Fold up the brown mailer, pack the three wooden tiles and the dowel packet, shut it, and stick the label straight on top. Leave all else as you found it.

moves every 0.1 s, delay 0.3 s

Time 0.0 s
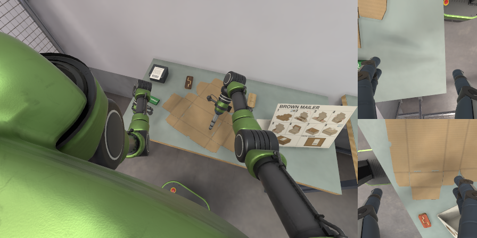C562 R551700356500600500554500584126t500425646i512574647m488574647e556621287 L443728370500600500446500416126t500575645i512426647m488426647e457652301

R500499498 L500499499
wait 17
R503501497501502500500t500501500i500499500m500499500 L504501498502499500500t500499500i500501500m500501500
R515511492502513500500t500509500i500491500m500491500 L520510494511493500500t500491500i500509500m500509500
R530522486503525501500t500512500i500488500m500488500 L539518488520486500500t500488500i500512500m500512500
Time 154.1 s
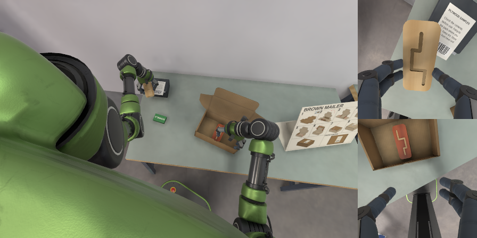C562 R556686317500600503583502444080t500451646i512548646m488548646e553656225 L452704406498600499596502527047t500534644i512469646m488470646e450646316

hold
hold
hold
hold
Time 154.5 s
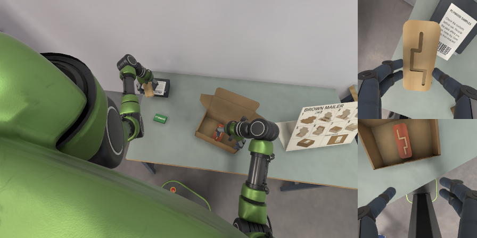C562 R557686317500600503583502444080t500451646i512548646m488548646e554656225 L452704406499600499596502527047t500534644i512469646m488470646e451646316

R504495487 L518498486500503500500
R508492477 L537497474500507499500
R509492477 L552498463500510499500
L557497460501511499500
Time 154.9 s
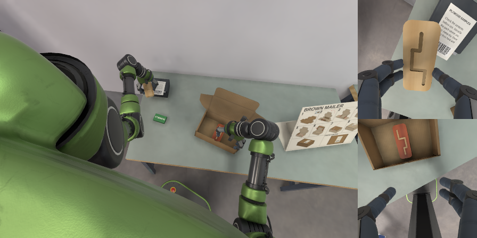C562 R557686317500600503583502444080t500451646i512548646m488548646e554656225 L452704406498600499596502527047t500534644i512469646m488470646e451646316

L558499460501511499500
L558501461500512499500
R499500499 L558503461500513499500
L558504461500514499500
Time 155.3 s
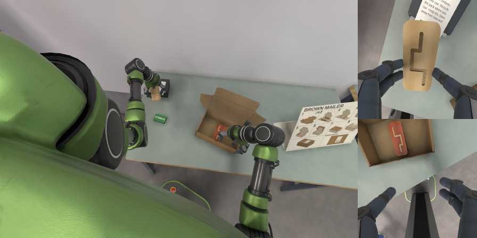C562 R559684312500600503583502444080t500451646i512548646m488548646e553656220 L466704397499600500598501518047t500534644i512469646m488470646e456650307

L557504459500515499500
L557503459500515499500
L556503458500516500500
L557503459500516500500
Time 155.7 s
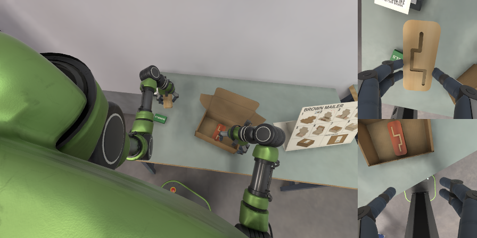C562 R559684311500600503583502444080t500451646i512548646m488548646e553656220 L485705384499600500600501504047t500534644i512469646m488470646e460653297

L557503460500515499500
L557503461500515499500
L558504462500514499500
L559505464500513499500
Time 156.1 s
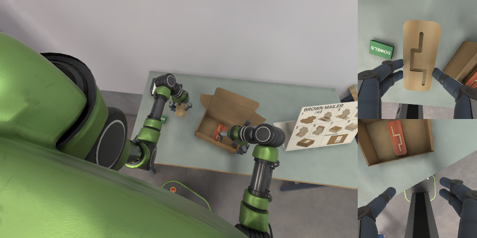C562 R559684311500600503583502444080t500451646i512548646m488548646e553656221 L503706372499600501599501486047t500534644i512469646m488470646e463655290

L561506466500511499500
L562507469500510499500
L563508472499509499500
L564509474499509499500
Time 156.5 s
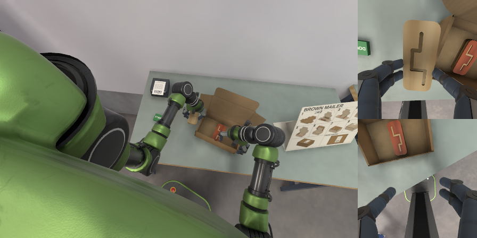C562 R559684311500600503583502444080t500451646i512548646m488548646e553656221 L522708359500600501596501470047t500534644i512469646m488470646e466655287

L564510475499508499500
L561510477500507500500
L544507483
L524503491500503499500
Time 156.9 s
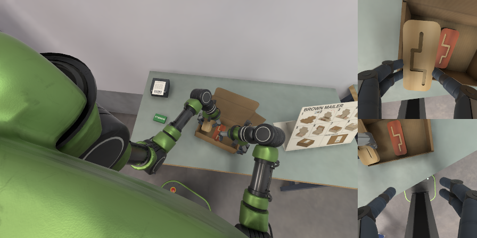C562 R559684311500600503583502444080t500451646i512548646m488548646e553656221 L542710350500600500592500460047t500534644i512469646m488470646e472654290

hold
R499499499
hold
hold
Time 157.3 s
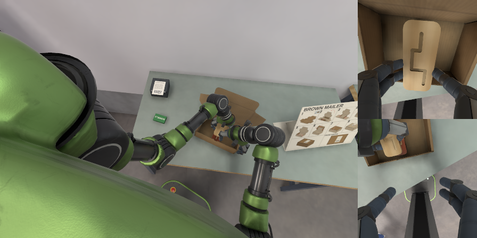C562 R558684311500600503583502444080t500451646i512548646m488548646e553656220 L558713344499600500589501454047t500534644i512469646m488470646e479652293

hold
hold
hold
L499500500
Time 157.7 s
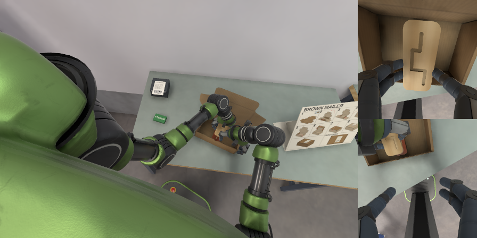C562 R559684311500600503583502444080t500451646i512548646m488548646e553656220 L559713344500600500589500454047t500534644i512469646m488470646e480652293

hold
Lt500469491i500527491
hold
L500499499
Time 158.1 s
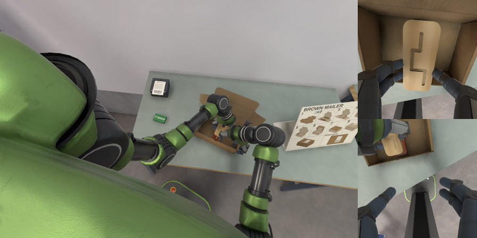C562 R559684311500600503583502444080t500451646i512548646m488548646e553656221 L559713344500600500589500454047t500534644i512469646m488470646e480652293

hold
L500508499
L499525499
L499540499
L499547499
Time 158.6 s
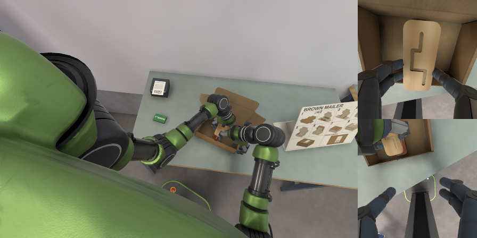C562 R559684311500600503583502444080t500451646i512548646m488548646e553656221 L559714344500600500589500454047t500534645i512469646m488470646e480652293

L499542500
L499532500
L499520499
hold
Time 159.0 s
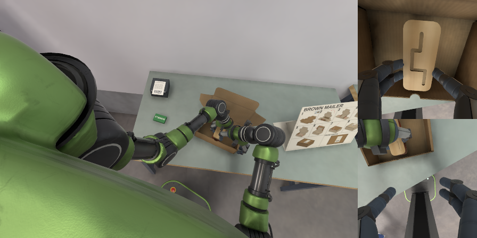C562 R559684311500600503583502444080t500451646i512548646m488548646e553656221 L559726344500600500589500454047t500534645i512469646m488470646e481651295

hold
hold
hold
Lt500484497i500514497m500514497
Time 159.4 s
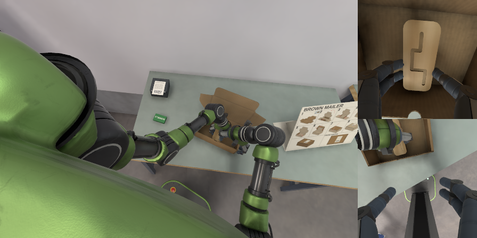C562 R559684311500600503583502444080t500451646i512548646m488548646e553656220 L559733344500600500589500454047t500534645i512469646m488470646e483650296

Lt500499500i500501500m500501500
Lt500501500i500499500m500499500
L499500499t500502500i500497500m500497500
Lt500503500i500496500m500496500
Lt500507500i500491500m500490500
Lt500516500i500483500m500483500
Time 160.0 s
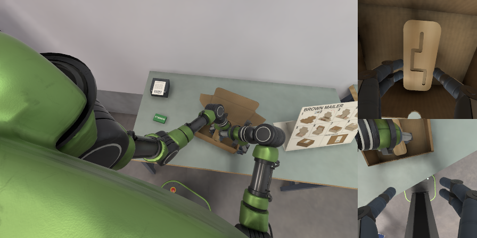C562 R559684311500600503583502444080t500451646i512548646m488548646e553656221 L559733344500600500589500454051t500536645i512468646m488469646e483650296

Lt500522500i500477500m500477500
Lt500518500i500480500m500480500
hold
Lt500504500
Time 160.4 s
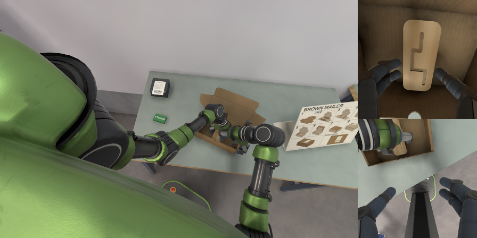C562 R559684311500600503583502444080t500451646i512548646m488548646e553656221 L559733344500600500589500454075t500548645i512456647m488456647e483650296

hold
L500487500
L500465500
L496448501
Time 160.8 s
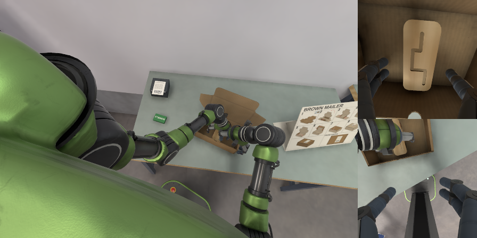C562 R559684311500600503583502444080t500451646i512548646m488548646e553656221 L558733344500600500589500454105t500562645i512440647m488440647e483650296

L489443502500499500500
L474451506
L456467511
L442480516
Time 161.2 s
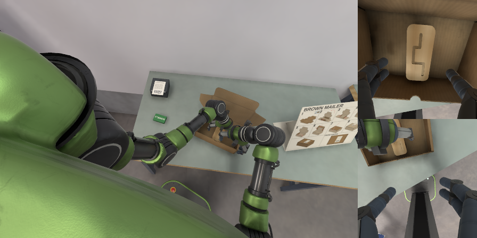C562 R559684311500600503583502444080t500451646i512548646m488548646e553656220 L558722345501600500589500454106t500562645i512440647m488440647e481651294

L434489518500499500500
L431493520500498501500
L431496521500498501500
L432499522500498501500
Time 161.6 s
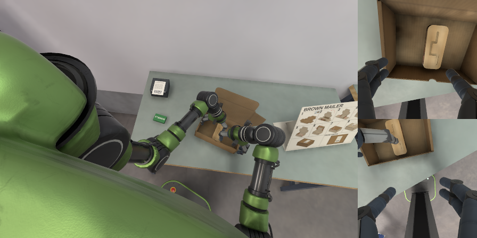C562 R559684311500600503583502444080t500451646i512548646m488548646e553656221 L545712349501600500589499455106t500562645i512440647m488440647e474654291

L432502523500498501500
L432506523500497501500
L432510523500496501500
L433512523500496501500
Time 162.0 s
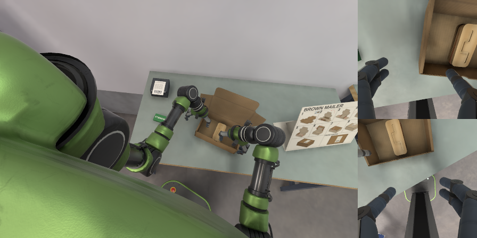C562 R559684311500600503583502444080t500451646i512548646m488548646e553656221 L523710356501600500590499457106t500562645i512440647m488440647e466655287

L433513522500496501500
L433513521500496502500
L432512521501496502500
L433512523501497502500
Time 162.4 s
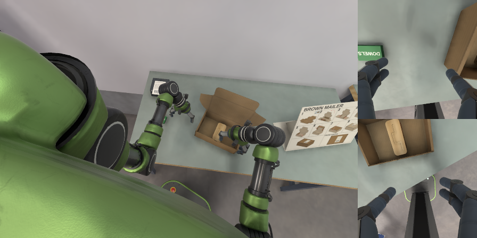C562 R559684311500600503583502444080t500451646i512548646m488548646e553656221 L501713364501600500592499460106t500562645i512440647m488440647e462655287

L434512524500497502500
L445510521
L465506513
hold
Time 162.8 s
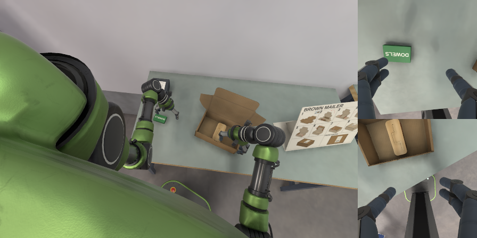C562 R559684311500600503583502444080t500451646i512548646m488548646e553656221 L479718371500600500593500464106t500562645i512440647m488440647e460655290

L495500501
hold
hold
hold
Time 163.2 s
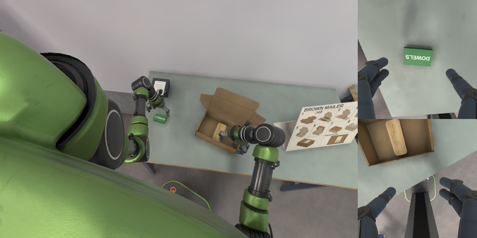C562 R559684311500600503583502444080t500451646i512548646m488548646e554656220 L468720376499600500594501465106t500562645i512440647m488440647e457654296

hold
L501499499
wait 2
L501515498501499500500
L501531498
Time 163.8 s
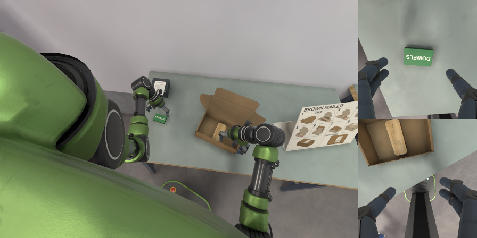C562 R559684311500600503583502444080t500451646i512548646m488548646e553656220 L468720376499600500594501465106t500562645i512440647m488440647e457654296

L501544498500499500500
L500546499
L500540499
L500530499
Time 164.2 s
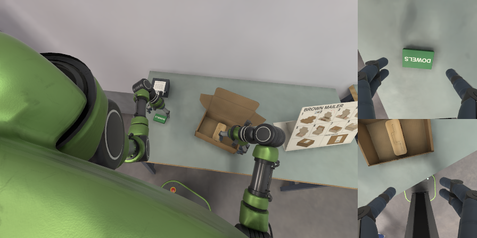C562 R559684311500600503583502444080t500451646i512548646m488548646e553656221 L468728376499600500594502466106t500562645i512440647m488440647e457653297

L500518499
hold
hold
hold
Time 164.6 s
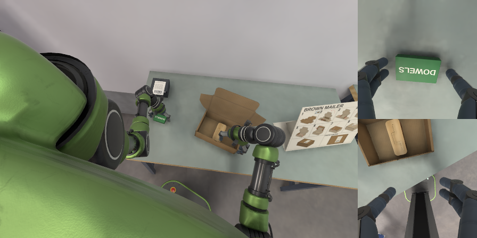C562 R559684311500600503583502444080t500451646i512548646m488548646e553656220 L468739376499600500594501466106t500562645i512440647m488440647e457652301

hold
Lt500495500i500504500m500504500
Lt500487500i500512500m500512500
hold
Lt500487500i500512500m500512500
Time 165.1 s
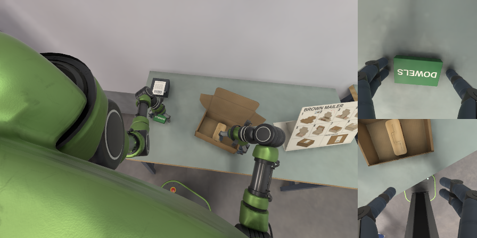C562 R559684311500600503583502444080t500451646i512548646m488548646e553656221 L468740376499600500594501466106t500562645i512440647m488440647e457652302

Lt500498500i500501500m500501500
Lt500485500i500511500m500511500
Lt500471496i500521498m500521498
Lt500462492i500529496m500529496
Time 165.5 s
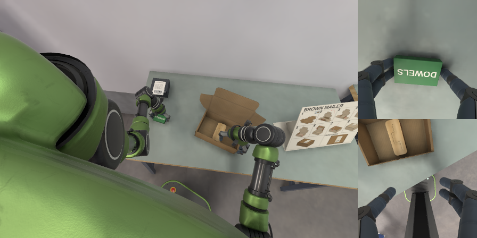C562 R559684312500600503583502444080t500451646i512548646m488548646e553656221 L468740376499600500594501466081t500550645i512452647m488452647e457652302

L500499499
L500490499t500467493i500528496m500528496
L500478499t500472495i500525497m500525497
L500462499t500475496i500523497m500523497
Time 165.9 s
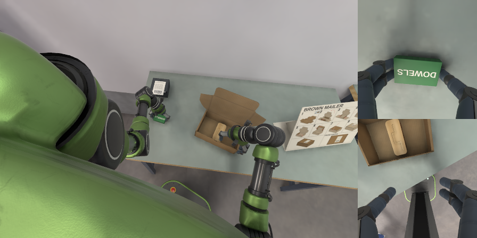C562 R559684311500600503583502444080t500451646i512548646m488548646e553656221 L468740376499600500594501466072t500544645i512454646m488454646e457652302

L500454498t500477497i500521498m500521498
L500462498t500479497i500519498m500520498
Lt500480498m500519498
Li500518498m500518498
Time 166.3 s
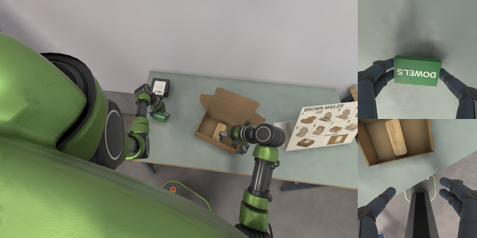C562 R559684311500600503583502444080t500451646i512548646m488548646e553656220 L468732376499600500594501466073t500544644i512454646m488454646e457653299

Lt500480498
hold
hold
L519493491
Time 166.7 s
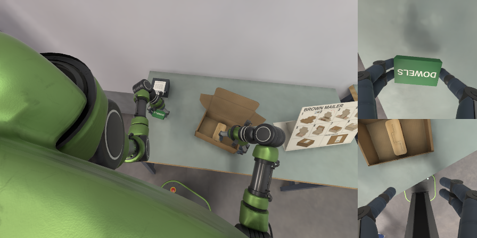C562 R559684311500600503583502444080t500451646i512548646m488548646e553656221 L468725376499600500594502466073t500545645i512455646m488455646e457654297

L538487483
L554482477501501499500
L559481475501502499500
L561480476500503499500
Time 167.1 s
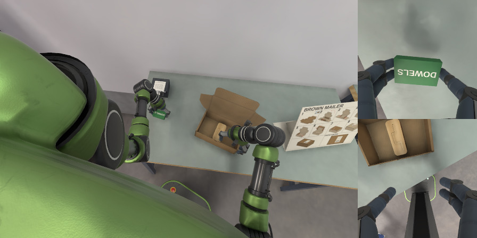C562 R559684311500600503583502444080t500451646i512548646m488548646e554656220 L471724375499600500594501466073t500545645i512455646m488455646e457654296

L561480477500503500500
L561480478500503500500
L561481479500503499500
L562481478499504499500
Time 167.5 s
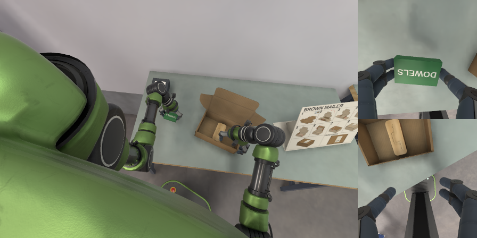C562 R559684312500600503583502444080t500451646i512548646m488548646e553656221 L490718368499600501593502464073t500545645i512455646m488455646e460655289

L562483478499504499500
L562486477499504499500
L562491476500504498500
L563497477500504498500
